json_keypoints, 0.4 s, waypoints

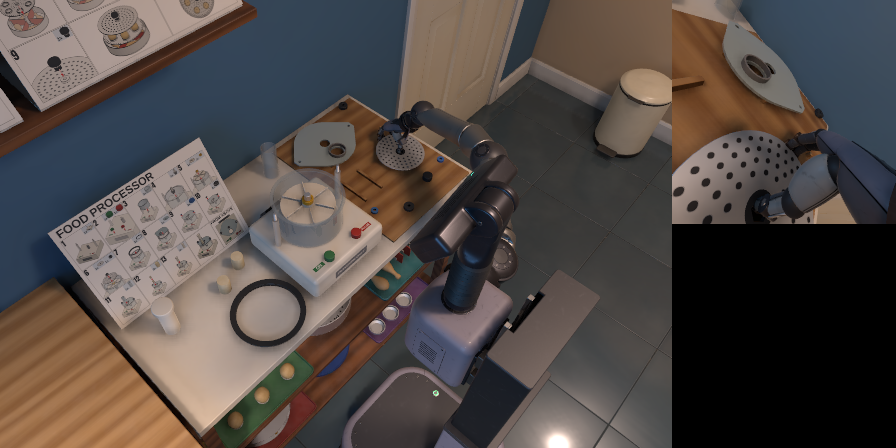R 589 -472 22, -4 0 -100, 100 -1 -4, 54, tips 12 5 105, 20 74 105, 5 70 105, -8 34 51. Base. Camera -143 554 1257, 41 -44 -80, -73 -69 0
{"arm": {"points": [594.1, -472.4, 141.8, 552.3, -471.5, 23.4, 626.5, -472.2, 20.4], "thumb": [12.3, 5.2, 104.6], "index": [19.9, 74.4, 105.1], "middle": [4.9, 69.7, 104.7], "ring": [-8.2, 33.6, 50.7]}, "base": [0.0, 0.0, 0.000]}

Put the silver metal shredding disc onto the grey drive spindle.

{"arm": {"points": [593.6, -472.9, 164.8, 560.7, -472.1, 45.8, 618.4, -472.6, 43.9], "thumb": [13.8, 22.8, 103.5], "index": [18.9, 64.5, 105.3], "middle": [4.9, 65.7, 104.7], "ring": [-8.2, 33.6, 48.7]}, "base": [0.1, -0.2, 0.000]}
